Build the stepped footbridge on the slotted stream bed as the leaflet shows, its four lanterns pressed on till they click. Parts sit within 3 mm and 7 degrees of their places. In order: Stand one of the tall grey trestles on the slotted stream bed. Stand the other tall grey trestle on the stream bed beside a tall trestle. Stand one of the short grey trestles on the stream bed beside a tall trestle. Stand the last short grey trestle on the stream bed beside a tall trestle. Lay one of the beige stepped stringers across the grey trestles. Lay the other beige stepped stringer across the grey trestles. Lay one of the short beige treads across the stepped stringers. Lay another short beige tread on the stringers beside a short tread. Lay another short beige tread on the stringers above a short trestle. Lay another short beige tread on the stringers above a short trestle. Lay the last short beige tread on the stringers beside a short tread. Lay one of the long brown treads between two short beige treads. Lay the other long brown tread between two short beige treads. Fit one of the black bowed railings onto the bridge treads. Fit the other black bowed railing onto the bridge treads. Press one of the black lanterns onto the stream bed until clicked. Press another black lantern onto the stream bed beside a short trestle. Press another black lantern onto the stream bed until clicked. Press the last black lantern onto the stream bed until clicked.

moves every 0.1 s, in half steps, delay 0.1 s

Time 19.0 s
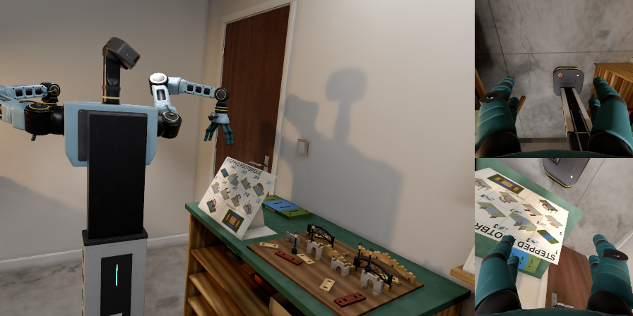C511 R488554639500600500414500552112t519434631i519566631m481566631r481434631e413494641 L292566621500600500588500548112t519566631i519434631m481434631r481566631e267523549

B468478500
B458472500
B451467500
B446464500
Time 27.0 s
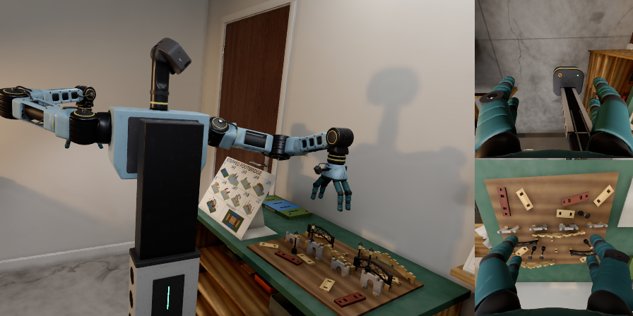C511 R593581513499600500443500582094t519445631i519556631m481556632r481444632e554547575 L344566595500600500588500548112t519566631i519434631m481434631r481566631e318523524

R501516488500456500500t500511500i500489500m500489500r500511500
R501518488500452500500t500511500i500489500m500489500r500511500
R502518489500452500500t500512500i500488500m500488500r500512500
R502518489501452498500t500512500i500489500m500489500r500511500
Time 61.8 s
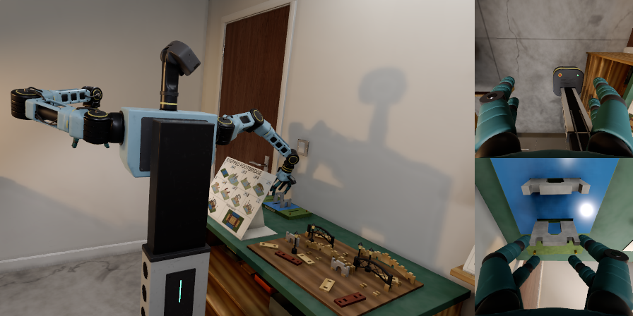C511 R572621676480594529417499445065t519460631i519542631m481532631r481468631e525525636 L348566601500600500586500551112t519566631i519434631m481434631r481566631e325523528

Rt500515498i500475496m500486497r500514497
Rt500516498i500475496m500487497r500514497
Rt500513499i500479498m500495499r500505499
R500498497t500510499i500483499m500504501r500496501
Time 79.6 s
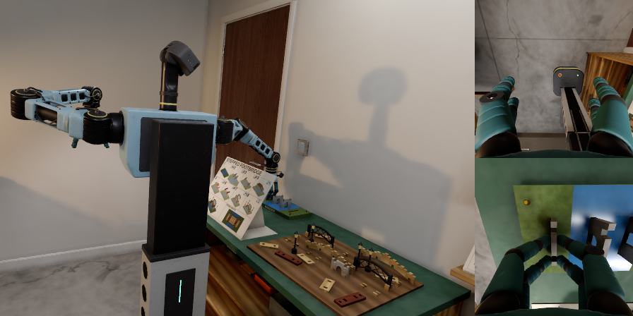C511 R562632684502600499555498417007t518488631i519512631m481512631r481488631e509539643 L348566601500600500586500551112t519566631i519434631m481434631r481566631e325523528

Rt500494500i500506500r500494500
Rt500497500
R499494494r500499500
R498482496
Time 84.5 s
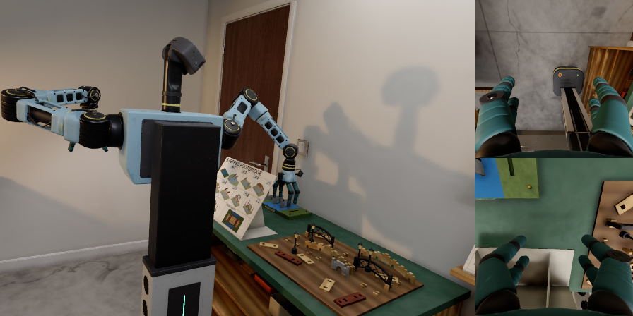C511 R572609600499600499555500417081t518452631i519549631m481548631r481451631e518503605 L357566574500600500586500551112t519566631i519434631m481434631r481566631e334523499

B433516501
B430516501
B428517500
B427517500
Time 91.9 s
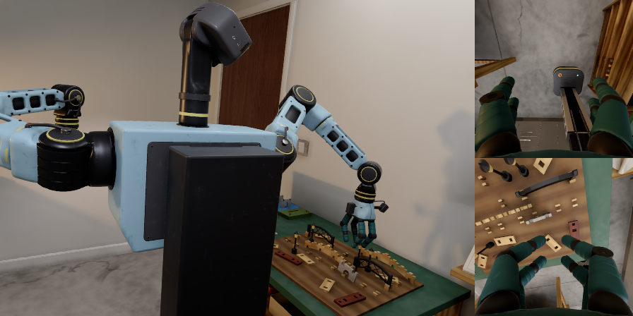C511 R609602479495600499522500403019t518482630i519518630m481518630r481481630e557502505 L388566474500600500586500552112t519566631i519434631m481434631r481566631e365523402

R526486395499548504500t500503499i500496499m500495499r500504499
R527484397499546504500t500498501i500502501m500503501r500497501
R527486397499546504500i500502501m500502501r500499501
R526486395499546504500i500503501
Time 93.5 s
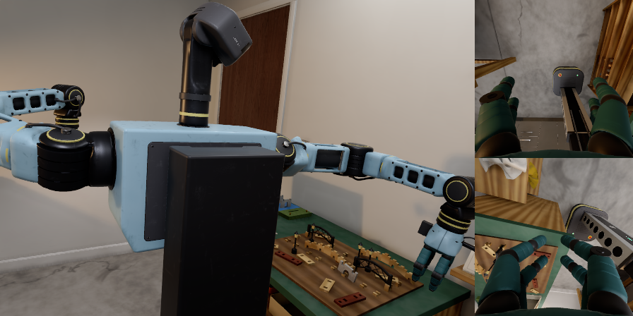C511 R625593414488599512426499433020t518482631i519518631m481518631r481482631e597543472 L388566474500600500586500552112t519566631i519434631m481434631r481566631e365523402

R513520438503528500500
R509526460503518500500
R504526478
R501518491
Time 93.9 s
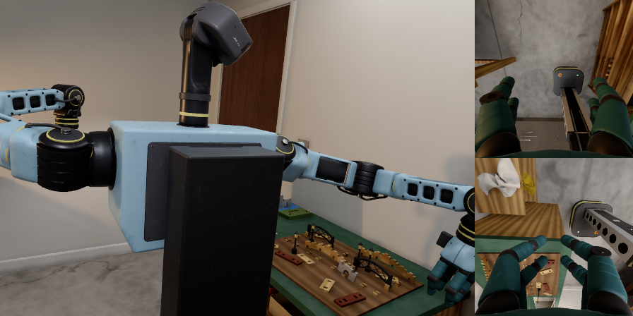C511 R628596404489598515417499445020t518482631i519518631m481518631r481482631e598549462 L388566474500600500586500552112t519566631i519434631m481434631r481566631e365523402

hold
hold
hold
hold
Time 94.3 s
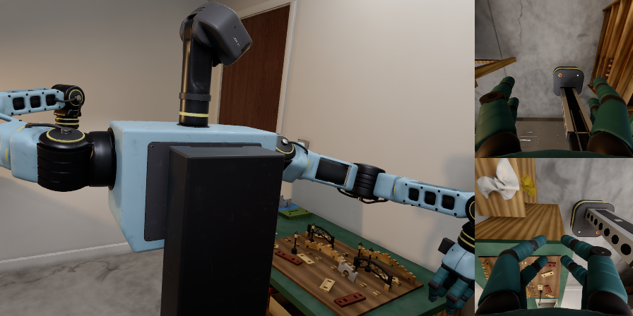C511 R628598404490598515416500445020t518482631i519518631m481518631r481482631e598550462 L388566474500600500586500552112t519566631i519434631m481434631r481566631e365523402

B502499500
B509497500
R500500500 B519493500
B529489499
B538485499
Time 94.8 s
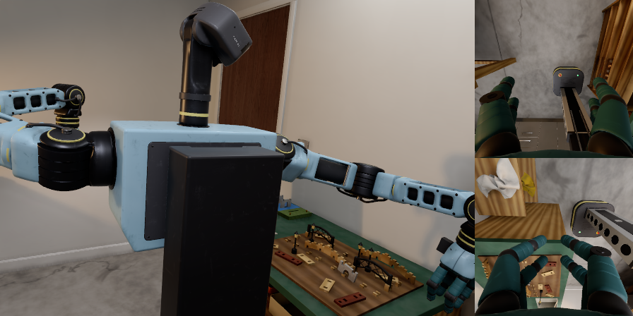C511 R627598407489598516416500445020t518482631i519518631m481518631r481482631e597549469 L387565477500600501586500552112t519566631i519434631m481434631r481566631e363523409

B546482499
B554479500
B559477499
B563475499
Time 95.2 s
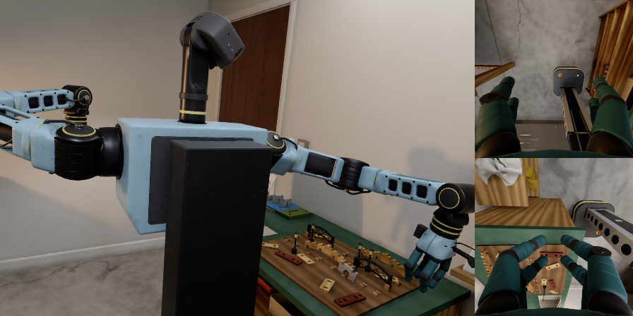C511 R624598429490598516416500446020t518482631i519518631m481518631r481482631e593550491 L384566500500600500586500551112t519566631i519434631m481434631r481566631e360523432

B565475499
B566474499
B564475499
B562476499
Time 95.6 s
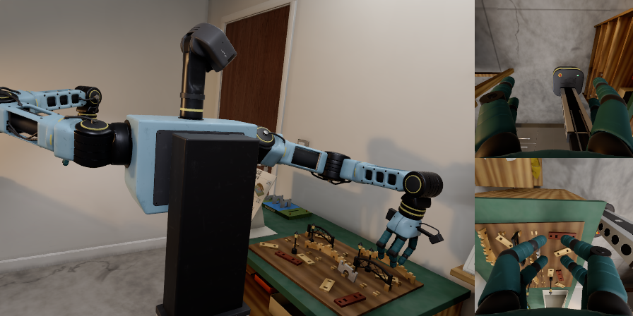C511 R619598457490598515416500446020t518482631i519518631m481518631r481482631e589550519 L379566529500600500586500551112t519566631i519434631m481434631r481566631e355523461

B558478499
B552480499
B544482499
B536485499
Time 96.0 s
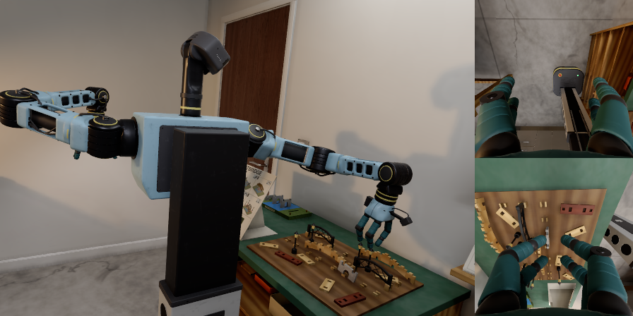C511 R614598482490598515416500446020t518482631i519518631m481518631r481482631e585550542 L375566554500600500586500551112t519566631i519434631m481434631r481566631e351523484

B527489499
B518494500
hold
hold
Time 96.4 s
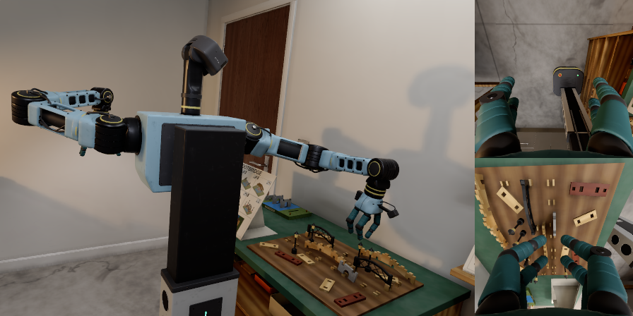C511 R613598492490598515416499446020t518482631i519518631m481518631r481482631e584550550 L374566565500600500586500551112t519566631i519434631m481434631r481566631e349523493

hold
hold
hold
hold
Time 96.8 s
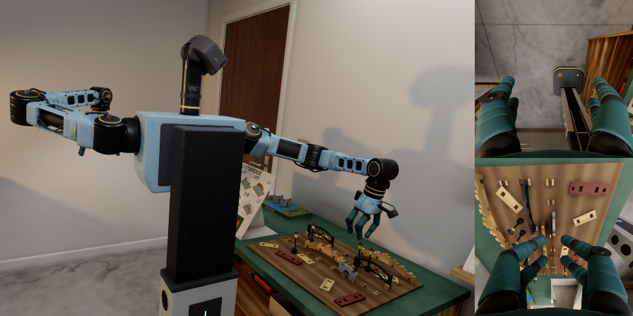C511 R613598491490598516416500446020t518482631i519518631m481518631r481482631e584549550 L374566564500600500586500551112t519566631i519434631m481434631r481566631e350523493

hold
hold
hold
L500500497
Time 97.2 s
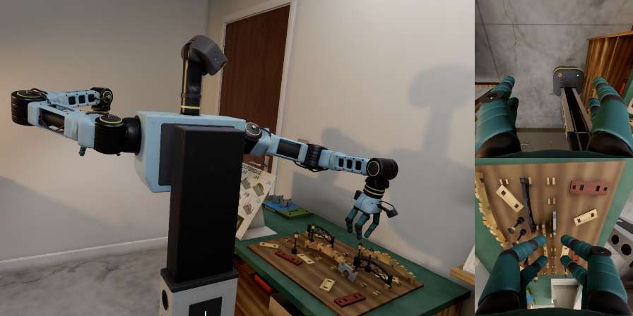C511 R613598492490598515416500446020t518482631i519518631m481518631r481482631e584549551 L374566564500600500586500551112t519566631i519434631m481434631r481566631e350523493

R498508499e500508500 L500508497e500508500
R500524500e500524500 L498524499e500524500
R500542500e500542500 L498544499e500542500
R498560499e500554500 L498560499e500556500
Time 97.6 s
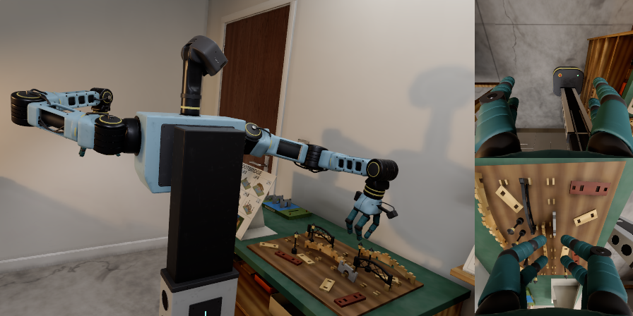C511 R613601492490598516416500446020t518482631i519518631m481518631r481482631e584552551 L374569564500600500586500551112t519566631i519434631m481434631r481566631e350526493

R498568499e500560500 L498568499e500562500
R498566499e500560500 L500566497e500562500
R498562499e500560500 L500562497e500560500
R500556497e500558500 L498556499e500558500
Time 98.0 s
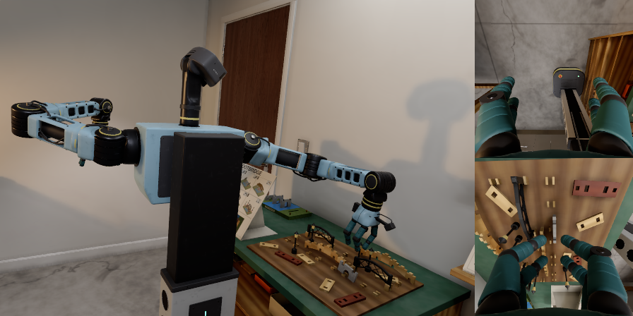C511 R613612492490598516416500446020t518482631i519518631m481518631r481482631e584562551 L374580564500600500586500551112t519566631i519434631m481434631r481566631e349536493

R500554497e500558500 L498554499e500556500
R500544497e500556500 L498544499e502552501
R500528500e500538500 L500528497e502536501
hold
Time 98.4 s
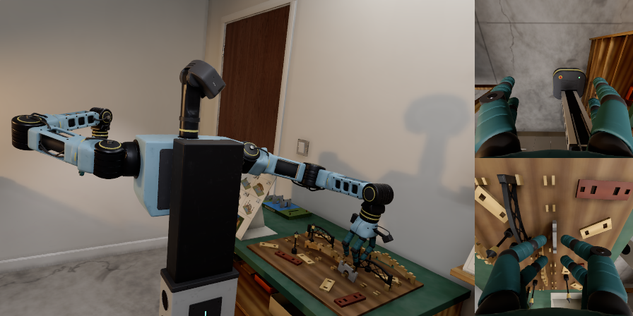C511 R613620492490598515416500446020t518482631i519518631m481518631r481482631e584571551 L374588564500600500586500551112t519566631i519434631m481434631r481566631e350544493

hold
hold
R497520498
R494538498
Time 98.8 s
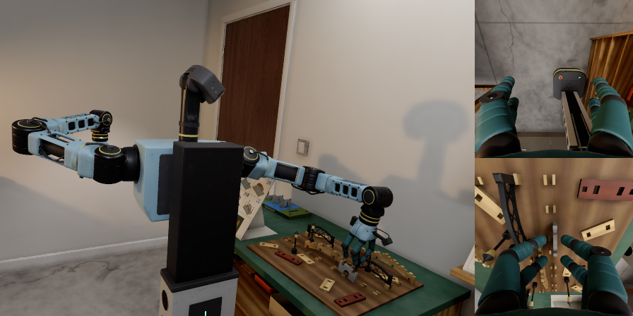C511 R613620492490598515416500446020t518482631i519518631m481518631r481482631e584572551 L374588564500600500586500551112t519566631i519434631m481434631r481566631e350545493

R496552499
R497554498
R498542499
R498530499
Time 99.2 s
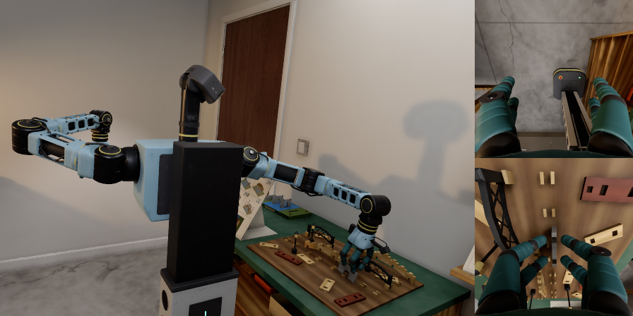C511 R612628492490598516416500446020t518482631i519518631m481518631r481482631e583573551 L374588564500600500586500551112t519566631i519434631m481434631r481566631e350545493

R498516499
R498508499
hold
hold
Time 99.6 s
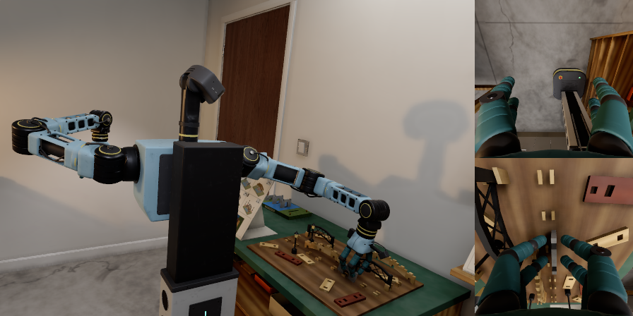C511 R612631492490598516416500446020t518482631i519518631m481518631r481482631e583574551 L374588564500600500586500551112t519566631i519434631m481434631r481566631e350545493

hold
Rt500505500i500495500m500495500r500504500
hold
Rt500505500m500495500r500504500
Rt500505500i500495500m500495500r500504500
Rt500505500i500495500m500495500r500504500
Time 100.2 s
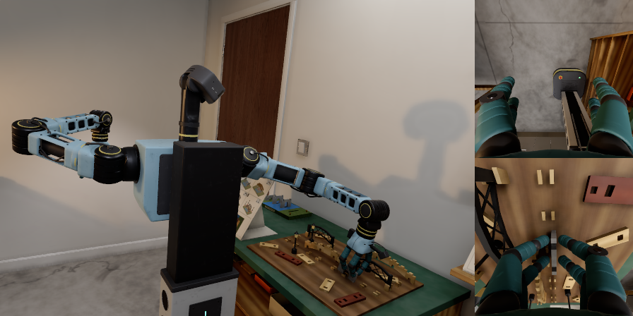C511 R612631492490598516416500446010t518487631i519513631m481514631r481486631e583574551 L374588564500600500586500551112t519566631i519434631m481434631r481566631e350545493

Rt500505500m500495500r500504500
Rt500501500i500501500m500495500r500504500
Rt500504498i500495498m500495498r500504498
Rt500509495i500485493m500487493r500513494
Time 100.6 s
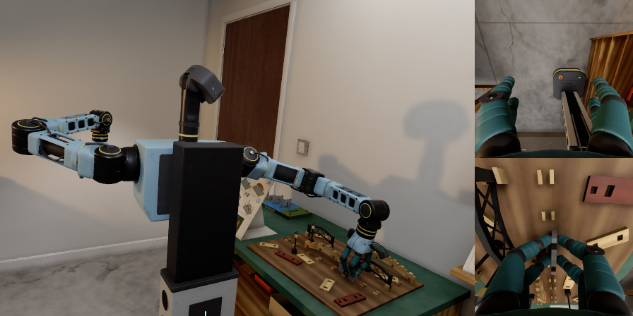C511 R612630492490598515416500446006t518490632i519512631m481510632r481489631e583574551 L374588564500600500586500551112t519566631i519434631m481434631r481566631e350545493

Rt500515493i500476488m500479488r500521489
Rt500515492i500475486m500477487r500523487
Ri500476487m500478488r500522488
R501496498i500477487
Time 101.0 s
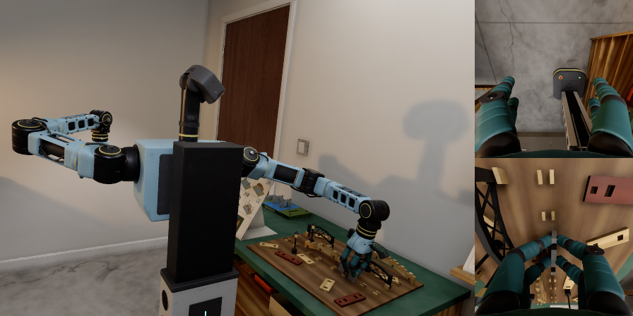C511 R612631492490598516416500446002t518492630i519510631m481509630r481490630e583574551 L374588564500600500586500551112t519566631i519434631m481434631r481566631e350545493

R500480500t500514493
R500458500
R502426504
R505400511498502499500
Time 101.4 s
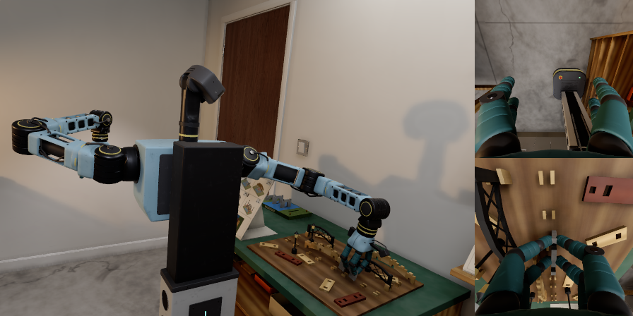C511 R612627492490598515416500446002t518492630i519510631m481509631r481490630e584572551 L374588564500600500586500551112t519566631i519434631m481434631r481566631e350545493

R513384531498508499500
R522380552498514499500
R534398580500522500500
R544422602498528499500
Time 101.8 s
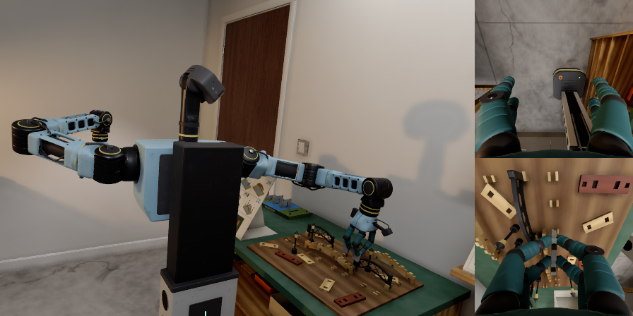C511 R615609497491599515413500450002t518492630i519510631m481509631r481490630e584565556 L374588564500600500586500551112t519566631i519434631m481434631r481566631e350545493

R551456619498532499500 L500500500
R553482630498534499500
R548500637498536499500
R540508638498538499500
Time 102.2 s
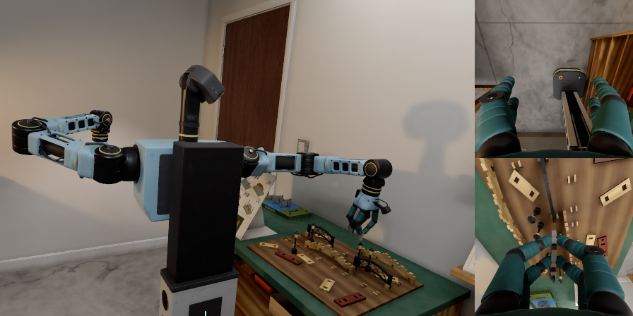C511 R623602516494599514406500466002t518492630i519510631m481509631r481490630e579555570 L374588564500600500586500551112t519566631i519434631m481434631r481566631e350545493

R526512640496540499500
R512514643496540499500
R498514645496542499500
R485514643496542499500
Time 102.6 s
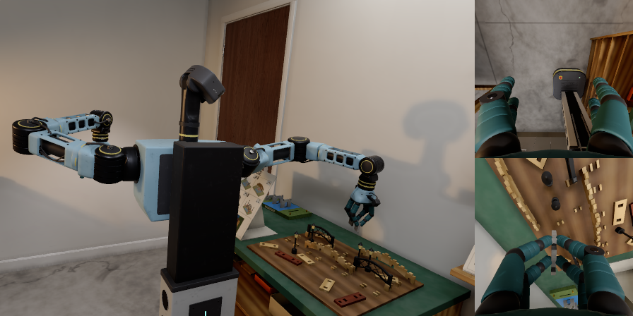C511 R628604539498599513401499488002t518492630i519510631m481509630r481490630e569542582 L374588564500600500586500551112t519566631i519434631m481434631r481566631e350545493

R473514642496542499500
R465516640497542500500
R457516638496542502500
R452516635496542502500
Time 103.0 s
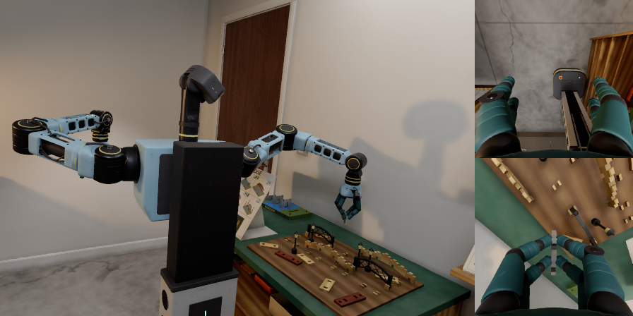C511 R623607566501600510401500515002t518492630i519510631m481509630r481490630e555535592 L374588565500600500586500551112t519566631i519434631m481434631r481566631e350545493

R446514633496542502500
R441514632496542502500
R440516631498542503500
R438516630498540503500
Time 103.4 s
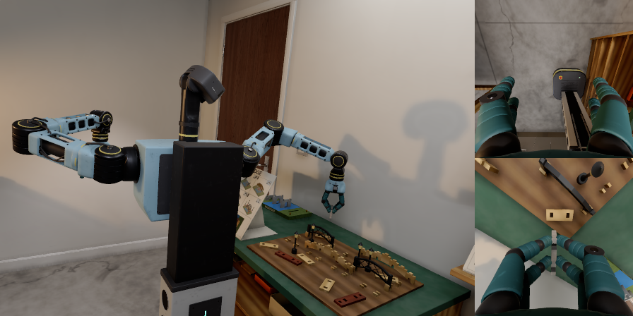C511 R615609585502600507406500535002t518492630i519510631m481509630r481490630e541534599 L374588564500600500586500551112t519566631i519434631m481434631r481566631e350545493

R440516631498540503500
R438514630498540503500
R440514631498542503500
R438516630499542504500
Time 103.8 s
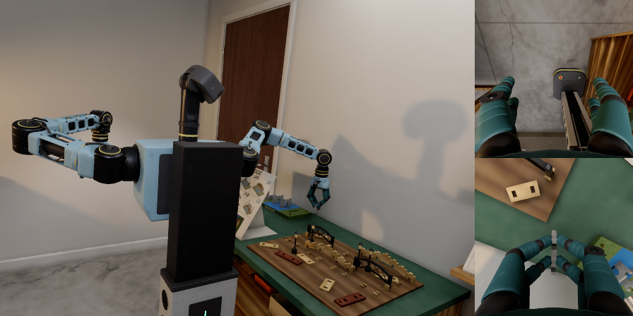C511 R606612607502600504416500555002t518492630i519510631m481509630r481490630e529538603 L374588564500600500586500551112t519566631i519434631m481434631r481566631e350545493

R440516631499542504500
R438516630499542504500
R441518625500540503500
R447526614500536503500
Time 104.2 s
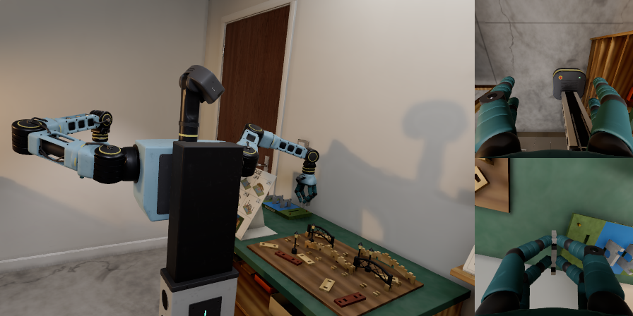C511 R596615628501600502431500573002t518492630i519510631m481509630r481490630e524543606 L374588564500600500586500551112t519566631i519434631m481434631r481566631e350545492

R460536589500528503500
R471544563500520503500
R484542533
R494536513
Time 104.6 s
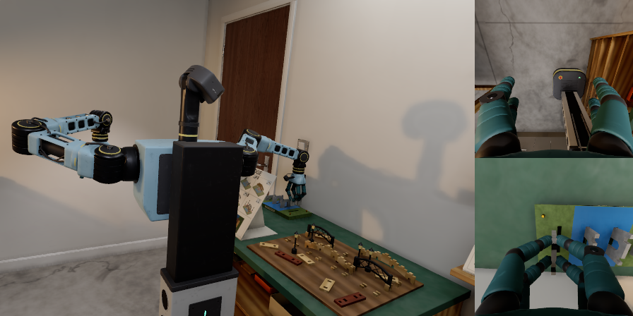C511 R588622644500600501444499583002t518492630i519510631m481509630r481490630e524549607 L374588564500600500586500551112t519566631i519434631m481434631r481566631e350545492

R499526502
R501520498
Rt500513494m500478487
R500506497
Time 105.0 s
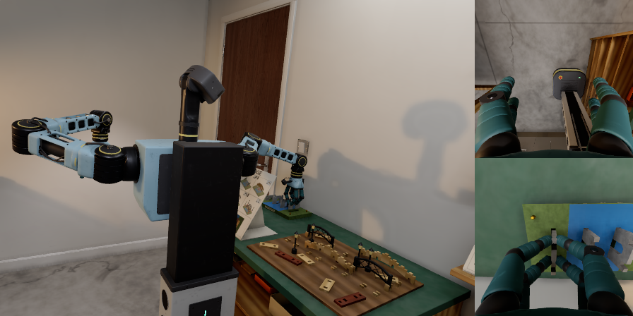C511 R588626644500600501445499583002t518492630i519510631m481509630r481490630e525551607 L374588564500600500586500551112t519566631i519434631m481434631r481566631e350545492

hold
hold
hold
hold
hold
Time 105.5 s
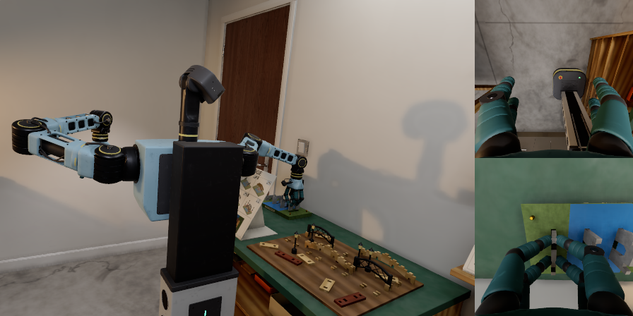C511 R588627644500600501444499583002t518491630i519510631m481509630r481490630e524551607 L374588564500600500586500551112t519566631i519434631m481434631r481566631e350545492

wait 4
R501498498500498500500
R501500498499494502500
R501506498
R500510497
R500512497
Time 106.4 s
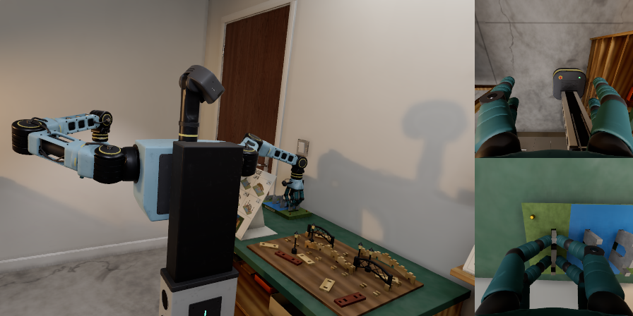C511 R589628644499600501442499582002t518491630i519510631m481509630r481490630e525552607 L374588564500600500586500551112t519566631i519434631m481434631r481566631e350545492

R500512497
R500512497
R500512497
R500510497
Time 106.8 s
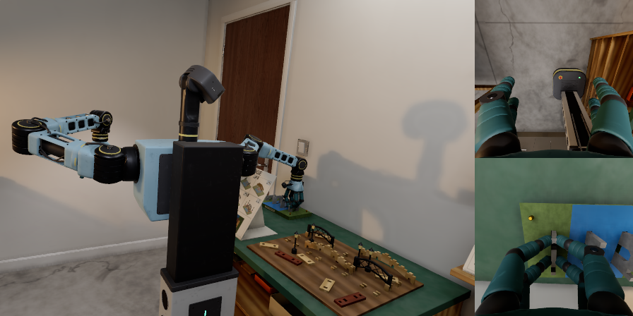C511 R589630644499600501442499582002t518491630i519510631m481509630r481490630e526553607 L374588564500600500586500551112t519566631i519434631m481434631r481566631e350545492

R500508497
hold
hold
hold
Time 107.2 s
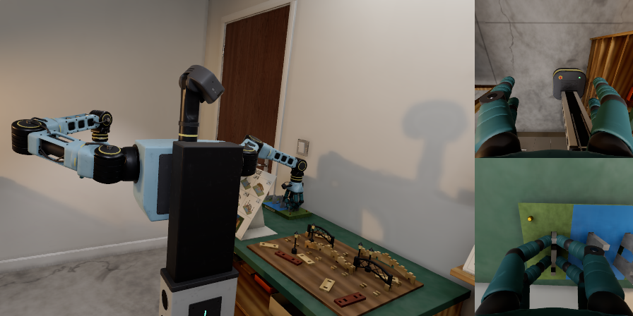C511 R589631644499600501442499582003t518491631i519510631m481509631r481490631e526554607 L374588564500600500586500551112t519566631i519434631m481434631r481566631e350545492

Rt500510496i500482491m500483492r500517492
Rt500503499i500494498m500494498r500506498
Rt500499500i500501500m500501500r500499500
Rt500497500i500503500m500503500r500497500
Rt500495500i500505500m500505500r500495500
Rt500492500i500507500m500508500r500492500
Rt500494500r500495500
Ri500503500m500504500
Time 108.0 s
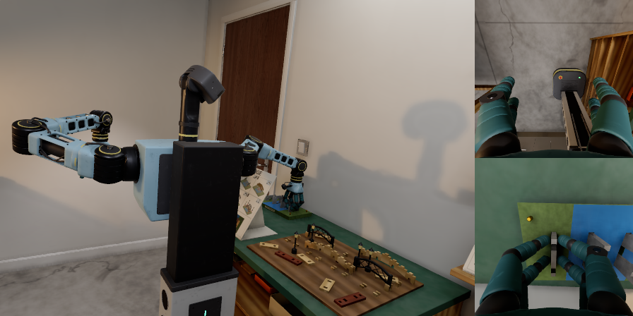C511 R589631644499600501442499582018t518483631i519517631m481516631r481483631e526554607 L374588565500600500586500551112t519566631i519434631m481434631r481566631e350545492

R500494497
R502474494500498500500
R506454485500494500500
R519442455500484500500
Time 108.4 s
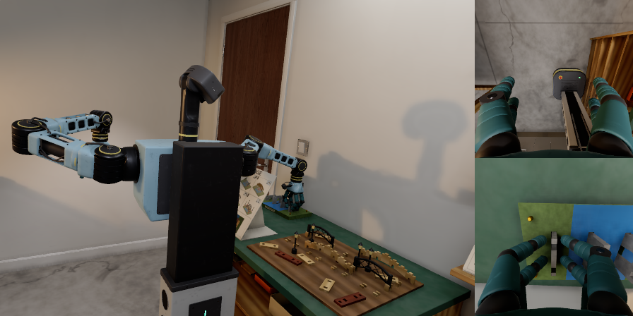C511 R589630644499600501442499581019t518482631i519518631m481518631r481482631e526552607 L374588564500600500586500551112t519566631i519434631m481434631r481566631e350545492

R536444420500474500500
R552456392500464500500
R560470376500458500500
R564480367500454500500
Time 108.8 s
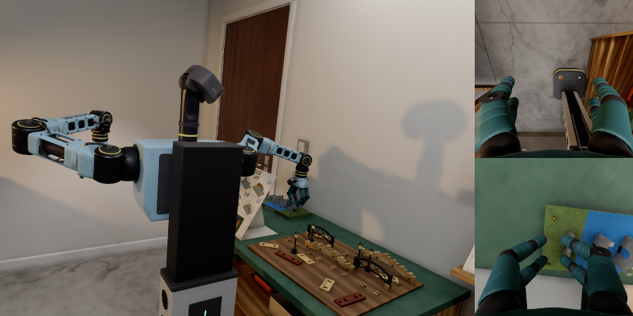C511 R595621632499600501431499572019t518482631i519518631m481518631r481482631e527546606 L374588564500600500586500551112t519566631i519434631m481434631r481566631e350545492

R565484365498452499500
R565484365498452499500
R565484365498452499500
R565484362498452499500
